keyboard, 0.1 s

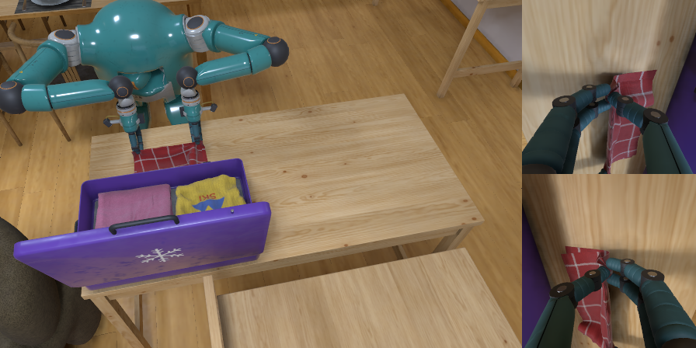R -417 1053 927, 4 97 -23, -21 23 95, 0, tips 0 -7 144, 12 4 146, -12 3 146. L -215 1052 972, 4 97 -24, 20 -24 -95, 0, tips 0 7 145, 12 -6 146, -12 -4 146. Base. Camera 1097, 1 79 61, 100 -1 0

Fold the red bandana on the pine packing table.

R> a1 f5 w5 L> a1 f5 w5
